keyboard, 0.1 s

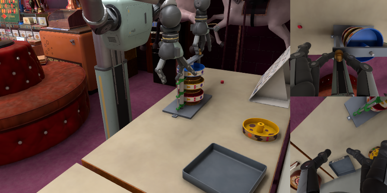R 81 339 867, -1 100 0, 91 1 41, 41, tips 0 -30 145, 23 102 129, 0 29 147, -23 98 133. L 262 326 1197, -3 100 -4, -62 -5 -78, 18, tips 0 20 145, 23 -78 145, 0 -16 146, -23 -84 143. Base. Camera 1385, -3 43 90, 100 6 0

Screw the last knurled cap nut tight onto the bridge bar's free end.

L> d1 s1 e12 x15
